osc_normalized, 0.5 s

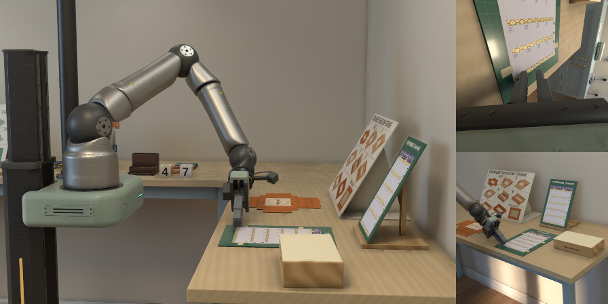R 429 -42 828, -1 -81 -58, 0 -58 81, 13. Camera 545 -1537 1178, -9 99 -12, 100 9 0

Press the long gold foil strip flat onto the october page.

[-0.001, -0.102, -0.011, 0.000, 0.000, 0.000, 0.76]
